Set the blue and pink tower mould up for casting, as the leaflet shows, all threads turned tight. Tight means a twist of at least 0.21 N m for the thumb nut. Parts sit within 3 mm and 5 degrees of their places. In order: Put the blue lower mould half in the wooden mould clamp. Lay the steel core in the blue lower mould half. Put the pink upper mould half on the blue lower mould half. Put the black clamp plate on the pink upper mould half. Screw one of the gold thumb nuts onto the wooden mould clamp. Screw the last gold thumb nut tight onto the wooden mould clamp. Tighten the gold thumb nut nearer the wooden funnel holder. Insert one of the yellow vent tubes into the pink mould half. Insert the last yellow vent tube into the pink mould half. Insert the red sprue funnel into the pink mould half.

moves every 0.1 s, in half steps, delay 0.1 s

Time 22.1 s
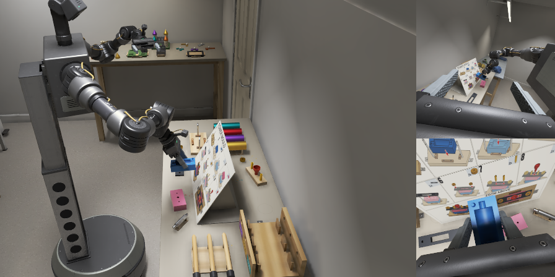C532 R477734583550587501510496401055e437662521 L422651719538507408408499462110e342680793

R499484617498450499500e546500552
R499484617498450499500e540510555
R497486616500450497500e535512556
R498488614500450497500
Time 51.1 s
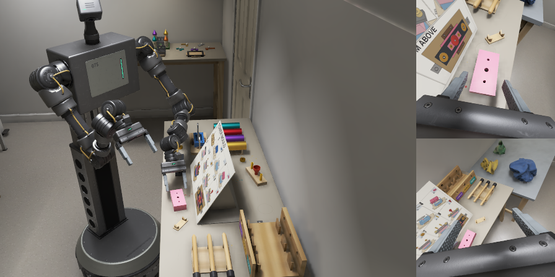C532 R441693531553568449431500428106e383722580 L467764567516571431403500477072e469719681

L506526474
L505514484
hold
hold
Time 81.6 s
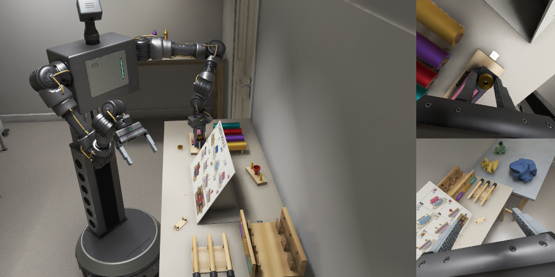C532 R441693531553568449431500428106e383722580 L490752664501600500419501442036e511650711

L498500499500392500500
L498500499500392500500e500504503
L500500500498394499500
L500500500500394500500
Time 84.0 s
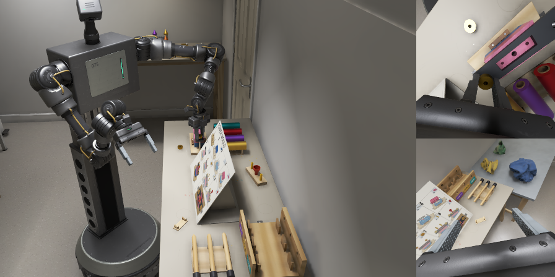C532 R441693531553568449431500428106e383722580 L490752664500600499577500564027e510654714

L500500500501604498500
L500500500501606498500e503490493
L500500500500606500500
L500500500501608498500
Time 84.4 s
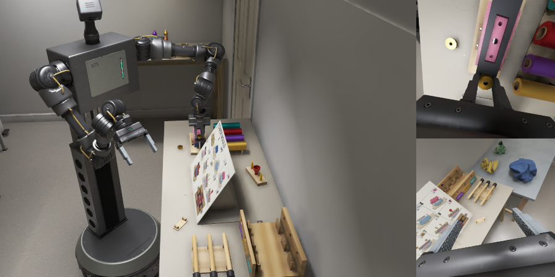C532 R441693531553568449431500428106e383722580 L490752664500600499600500500027e510654714

L500500500501608498500
L500500500500608500500e502490494
L502500501500608500500
L502500501501608498500
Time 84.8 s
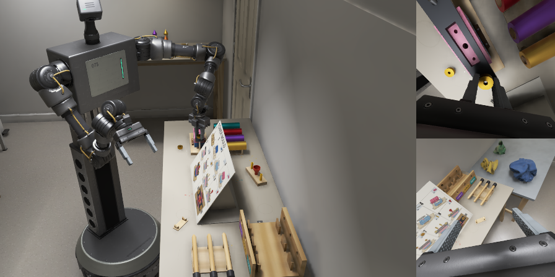C532 R441693531553568449431500428106e383722580 L490752664500600500571500430027e510652713

L502500501501606498500
L502500501501606498500
L502500501500606500500e501492493
L502500501500608500500
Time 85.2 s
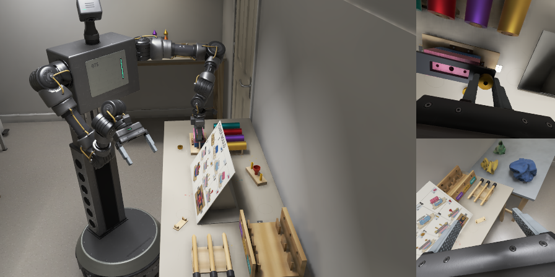C532 R441693531553568449431500428106e383722580 L490752664500600500510500400027e510652712

L500500500500608497500
L500500500501608498500
L500500500500608500500e501494496
L500500500500606500500
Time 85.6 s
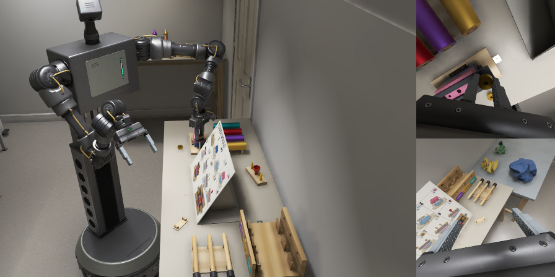C532 R441693531553568449431500428106e383722580 L490752664500600500429500430027e511651711

L500500500501606498500
L500500500501608498500e502492494
L500500500501608498500
L500500500501608498500
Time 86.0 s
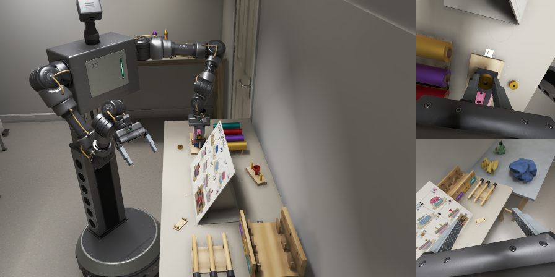C532 R441693531553568449431500428106e383722580 L490752664500600500400500501027e511649711

L500500500501608498500e502492494
L500500500501606498500
L500500500501608498500
L500500500501608498500e502494494
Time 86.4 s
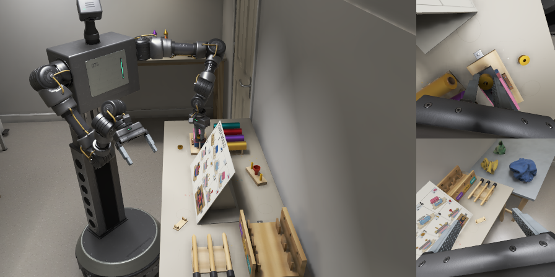C532 R441693531553568449431500428106e382722580 L490752664500600500430500571027e511648710

L500500500501608498500
L500500500501600498500e502492491
L500500500500564500500
L500500500500524500500
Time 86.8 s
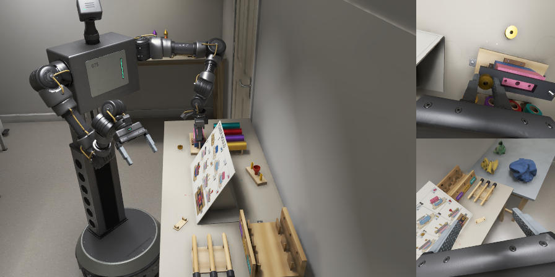C532 R441693531553568449431500428106e383722580 L490752664500600500499500600027e511647709

hold
hold
L500500500498500499510
L500500500498500499509
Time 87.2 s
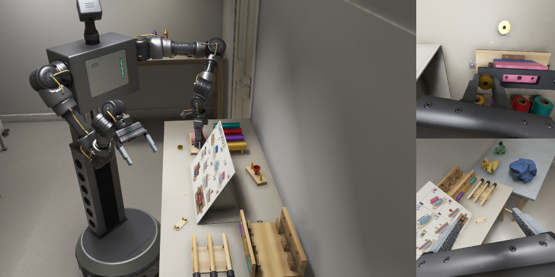C532 R441693531553568449431500428106e383722580 L490752664500600500510500599027e511646709

hold
hold
L500500500500492500500
L500500500500456500500
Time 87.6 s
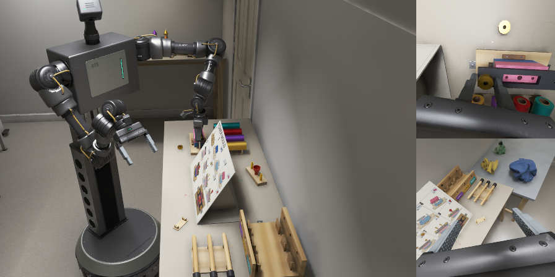C532 R441693531553568449431500428106e383722580 L490752664500600499510501599036e511646709

L500500500500416500500
L500500500500396500500e502500501
L500500500500394500500
L500498500500394500500
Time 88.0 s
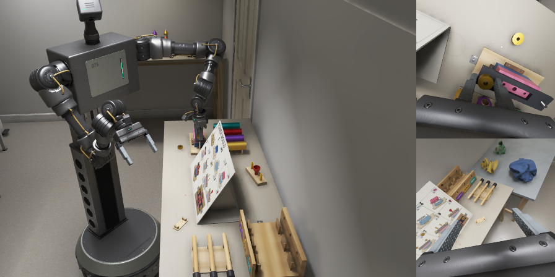C532 R441693531553568449431500428106e383722580 L491752664501600499461501592036e511647709

L499500502500392500500
L499500502498392499500
L500500500498394499500e500502503
L500500500499394502500
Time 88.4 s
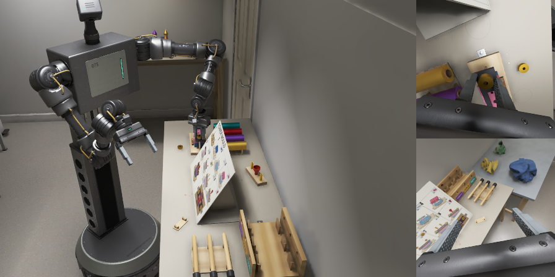C532 R441693531553568449431500428106e383722580 L491752664501600500407501537036e511649710

L498500499499394502500
L498500499500394500500
L498500499500394500500e500504500
L500498500500394500500
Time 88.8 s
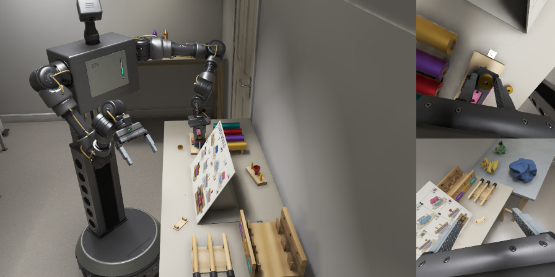C532 R441693531553568449431500428106e383722580 L490752664500600500408500460036e511650711

L500498500500394500500
L500500500500394500500
L500502500500394500500e500502500
L500500500498392499500
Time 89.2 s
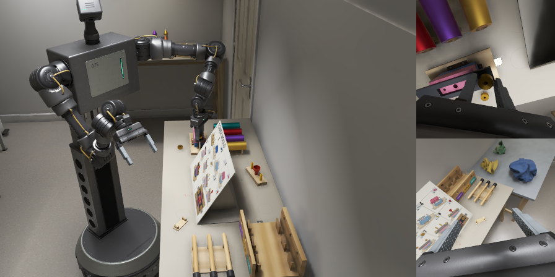C532 R441693531553568449431500428106e383722580 L490752664500600500462500407036e510651712

L500498500498394499500
L500500500500392500500
L499500502499392502500e498506503
L498500499499394502500
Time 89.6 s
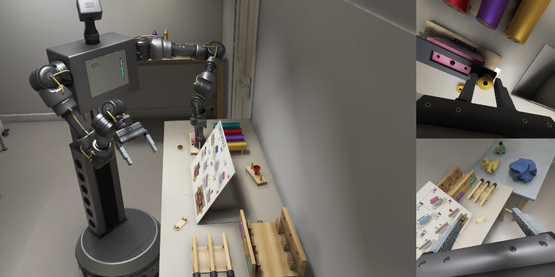C532 R441693531553568449431500428106e383722580 L491752664501600500530499405036e510652713

L500500500500394500500
L500500500500394500500e500502503
L500500500500394500500
L500500500500392500500
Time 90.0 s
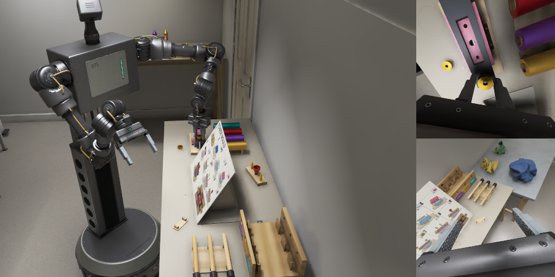C532 R441693531553568449431500428106e383722580 L490752664500600500593499463036e510653713

L500500500499392502500
L500500500499394502500e499502504
L500498500500402500500
L498498499500436500500
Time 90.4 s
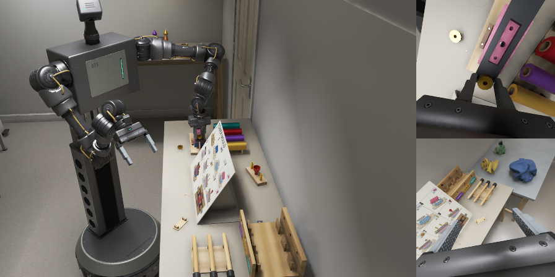C532 R441693531553568449431500428106e383722580 L491752664500600499595500530036e510655714

hold
hold
L500500500500500500464
hold
hold
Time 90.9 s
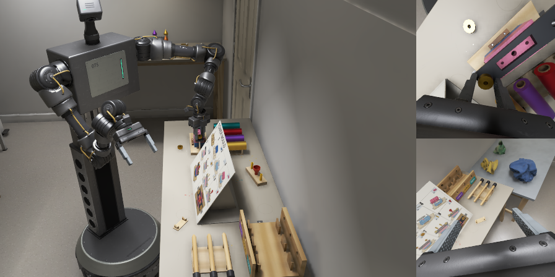C532 R441693531553568449431500428106e383722580 L490752664500600499577500564036e510655714

hold
hold
hold
L499500502500508500500
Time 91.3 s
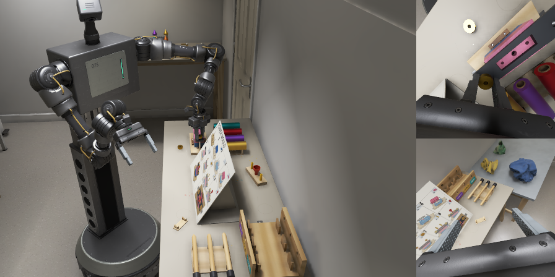C532 R441693531553568449431500428106e383722580 L490752664500600499577500564027e510655714

L499500502500544500500
L499500502500584500500
L499500502501602498500e502492494
L499500502501606498500
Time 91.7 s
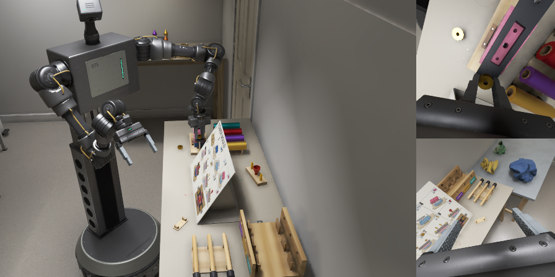C532 R441693531553568449431500428106e383722580 L490752664500600499593500537027e510655715

L500500500500606500500
L500500500501608498500e504492495
L502500501501606498500
L502500501501608498500
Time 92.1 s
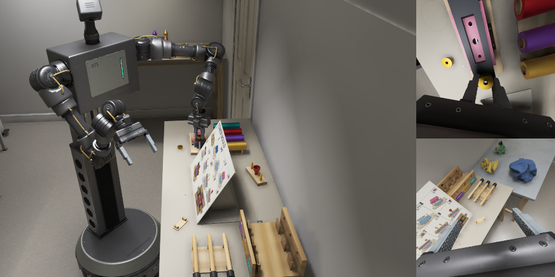C532 R441693531553568449431500428106e383722580 L490752664500600499588500452027e510653713

L502500501501608498500
L502500501501608498500e503488493
L502500501501606498500
L502500501501606498500
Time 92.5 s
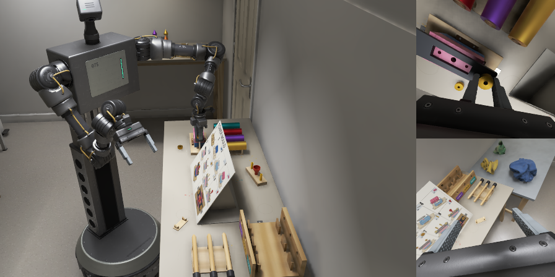C532 R441693531553568449431500428106e383722580 L490752664500600500528500404027e510652713

L502500501501606498500
L502500501501606498500
L502500501501606498500e504490495
L502500501501608498500
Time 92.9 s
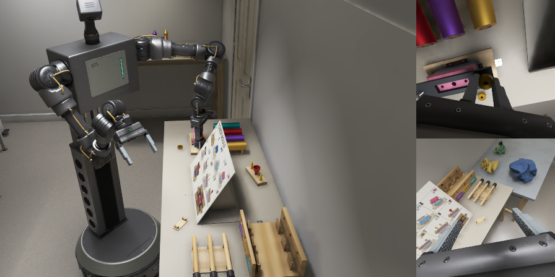C532 R441693531553568449431500428106e383722580 L490752664500600500461500408027e510651712

L500500500501606498500
L501500498501606498500e504492495
L501500498501606498500
L501500498501608498500
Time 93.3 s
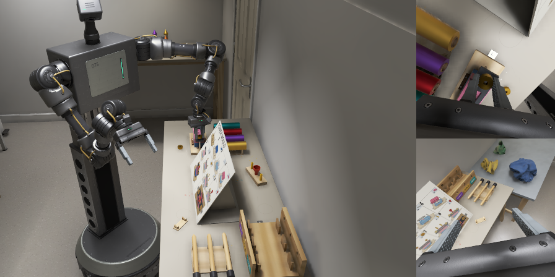C532 R441693531553568449431500428106e383722580 L490752664500600500408500462027e511650711

L500500500500606497500e502490497
L500500500500606497500
L500500500501608498500
L500500500501608498500
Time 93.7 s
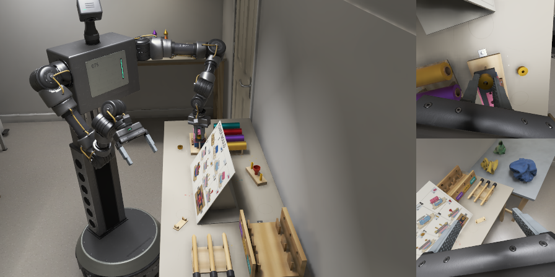C532 R441693531553568449431500428106e383722580 L490752664500600499408501538027e511648710

L500500500501606498500e502492494
L500500500501606498500
L500500500501606498500
L500500500501600498500
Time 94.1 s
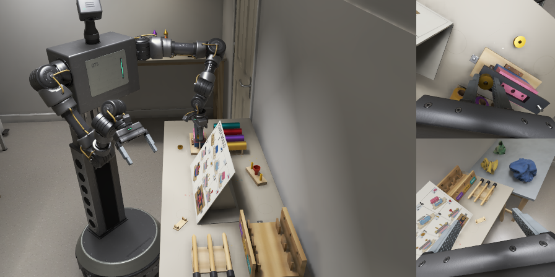C532 R441693531553568449431500428106e382721580 L490752664500600499471501596027e511647709

L500500500500564500500e501492493
hold
L500500500500504500500
hold
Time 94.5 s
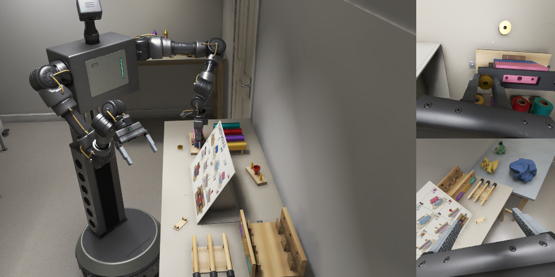C532 R441693531553568449431500428106e382722580 L490752664500600499509501600027e511646708

hold
L500500500500500500510
L500500500500500500509
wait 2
L500500500500492500500
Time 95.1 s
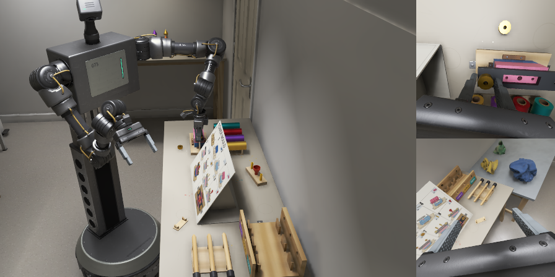C532 R441693531553568449431500428106e382722580 L490752664500600499509501600036e511646708

L500500500500456500500
L500500500500418500500
L500500500500398500500
L499500502500392500500e499506502
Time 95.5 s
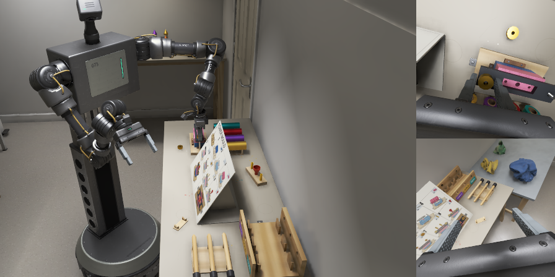C532 R441693531553568449431500428106e382722580 L491752664500600500479501598036e511647709

L499500502498392499500
L500498500498394499500
L500498500500394500500
L498500499500394500500e501502498
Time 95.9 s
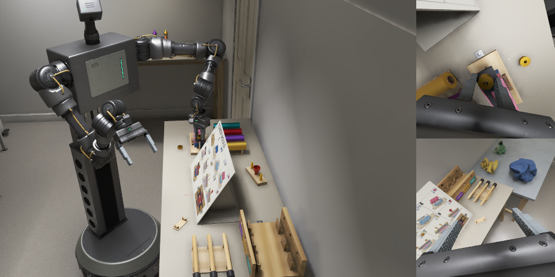C532 R441693531553568449431500428106e383722580 L491752664501600500415501553036e511649710

L497502500500394500500
L500500500500394500500
L500500500499394502500
L500498500497394500500e498502506
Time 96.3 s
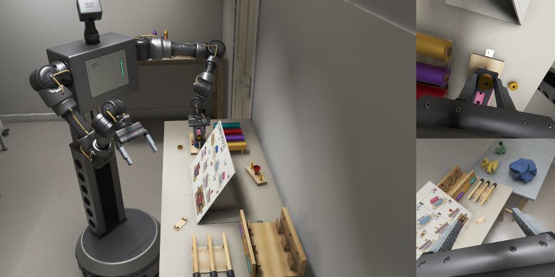C532 R441693531553568449431500428106e383722580 L490752664501600500402501478036e511650710

L500500500500394500500
L500500500500394500500
L498500499500394500500
L500500500500392500500e499506502
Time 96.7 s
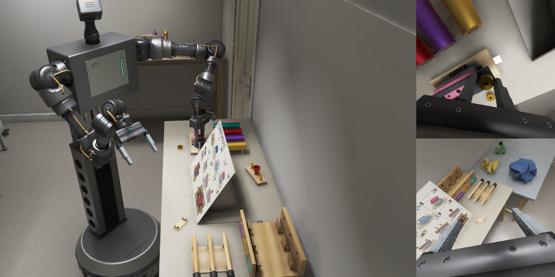C532 R441693531553568449431500428106e383722580 L490752664500600500446500416036e511651712

L500500500500392500500
L500500500500394500500
L500500500500392500500e500500500
L500500500500392500500
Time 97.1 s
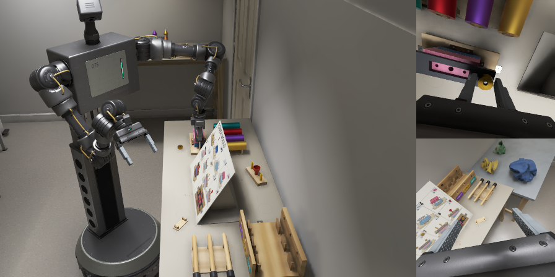C532 R441693531553568449431500428106e383722580 L490752664500600500521500402036e510653712

L498498499500392500500
L499500502500394500500
L500500500498394499500
L500500500498394499500e500500503
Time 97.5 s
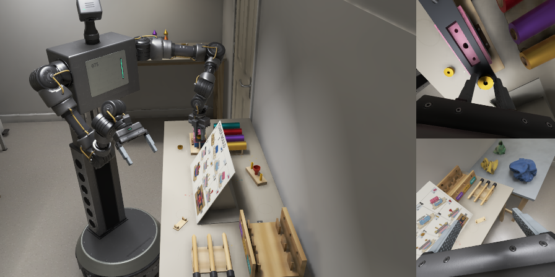C532 R441693531553568449431500428106e383722580 L490752664500600500585500447036e510653713

L499500502499394502500
L498498499499394502500
L498500499500394500500
L500500500500400500500
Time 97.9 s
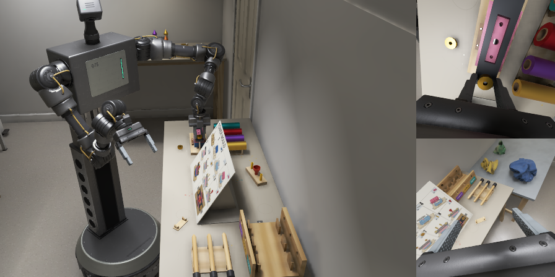C532 R441693531553568449431500428106e383722580 L490752664500600499598500521036e510654714

L500500500500436500500
L500500500500476500500
hold
L500500500500500500464
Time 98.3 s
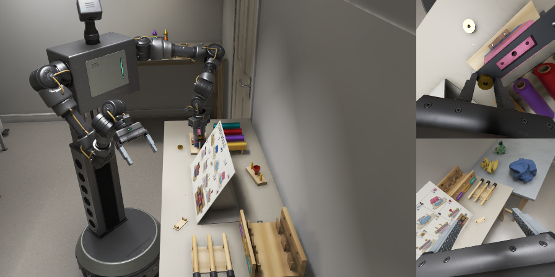C532 R441693531553568449431500428106e383722580 L490752664501600500577500564036e509656714

hold
hold
hold
L500500500500508500500
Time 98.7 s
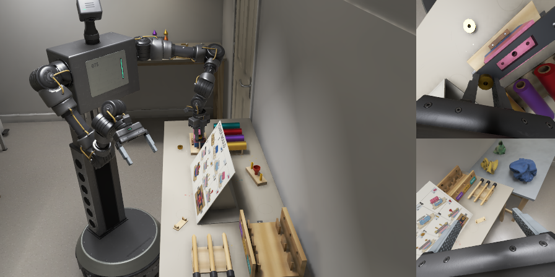C532 R441693531553568449431500428106e383722580 L490752664501600500577500564027e509656715

L500500500500544500500e502490497
L500500500500584500500
L500500500500602500500
L500500500500606500500
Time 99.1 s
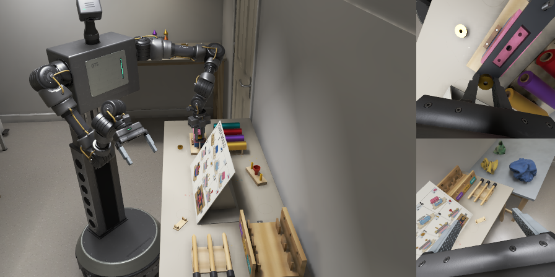C532 R441693531553568449431500428106e383722580 L490752664500600499593500538027e510655714

L500500500500606500500e502490494
L500500500501606498500
L500500500501608498500
L500500500501608498500
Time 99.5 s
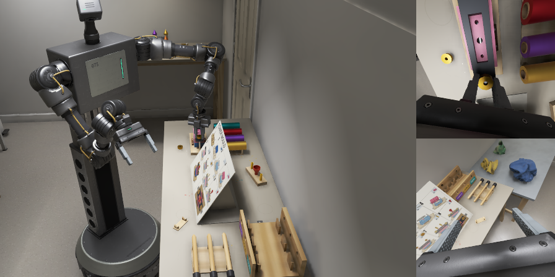C532 R441693531553568449431500428106e383722580 L490753664500600499593500462027e510653713

L500500500501608498500
L500500500501606498500e502494491
L500500500501606498500
L500500500501606498500
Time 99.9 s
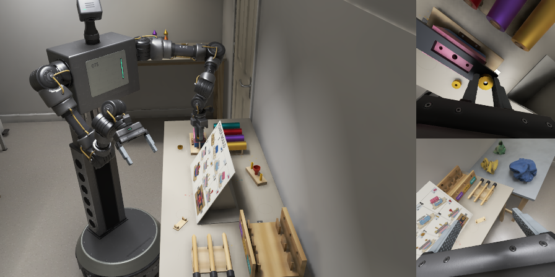C532 R441693531553568449431500428106e383722580 L490753664500600499538500407027e510653713

L500500500501608498500e503490493
L500500500501608498500
L500500500501606498500
L500500500501606498500
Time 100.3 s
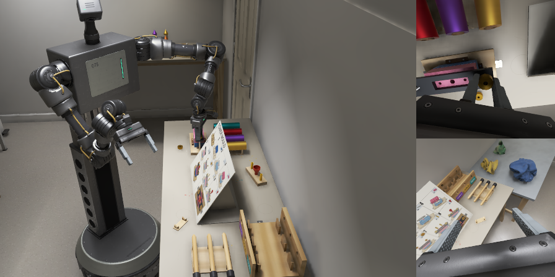C532 R441693531553568449431500428106e383722580 L490753664500600500461500408027e511651712

L500500500501606498500e502494494
L500500500501606498500
L500500500501608498500e504490495
L500500500500608497500
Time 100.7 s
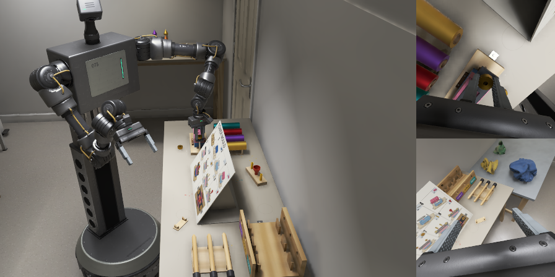C532 R441693531553568449431500428106e383722580 L490753664500600500408500462027e511650711

L500500500500606497500
L500500500501606498500e502494494
L500500500501608498500
L500500500501608498500e502492491
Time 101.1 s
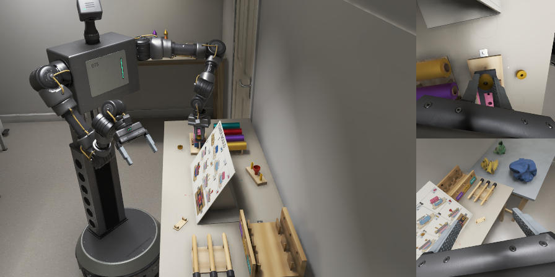C532 R441693531553568449431500428106e383722580 L490753664500600500408500538027e511649710

L500500500501606498500
L500500500501606498500
L500500500501606498500e504490495
L500500500500598500500
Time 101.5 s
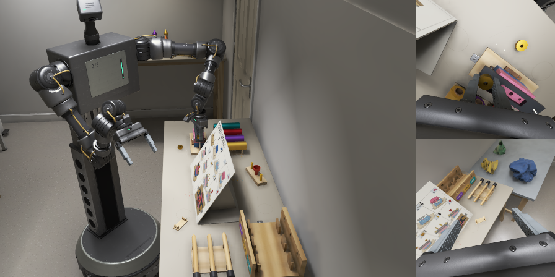C532 R441693531553568449431500428106e383722580 L490753664500600500462500593027e511648709

L500500500498564499500
hold
L500500500500504500500
hold
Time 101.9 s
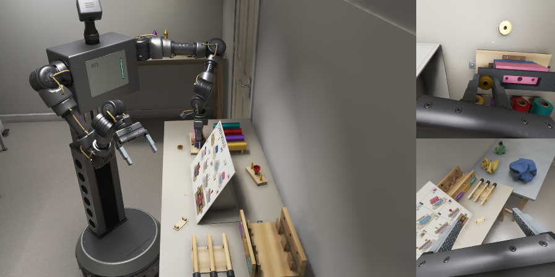C532 R441693531553568449431500428106e383722580 L490753664500600499508501600027e511647709

hold
L500498500500500500513
hold
hold
hold
